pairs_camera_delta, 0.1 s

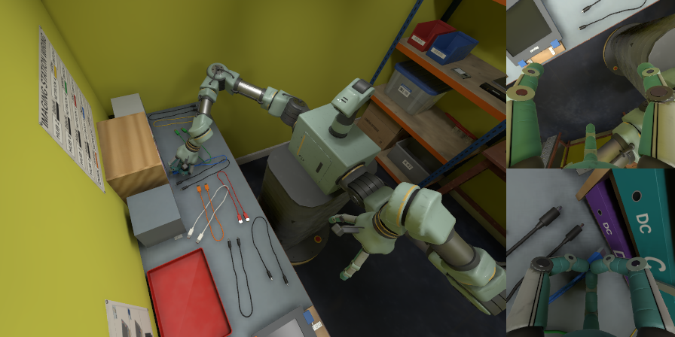R -338 10 1034, -56 65 51, -74 -67 4, 4, tips 0 -11 132, 7 4 130, -9 7 131. L 263 203 604, -9 56 82, -50 -74 45, 142, tips 0 82 147, 71 -41 147, -71 -41 147. Base. Camera 1714, 9 -56 -82

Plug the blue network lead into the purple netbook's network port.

R: position x=+2 y=-8 z=-12 grip=-2 thumb thumb_x=+0 thumb_y=+2 thumb_z=-1 index index_x=+1 index_y=+1 index_z=+0 middle middle_x=+0 middle_y=-1 middle_z=-1 | L: position x=+0 y=+0 z=+0 rotation rx=+0.1 ry=+0.0 rz=+0.0 | base forward=+0 left=+0 turn_left=+0.0
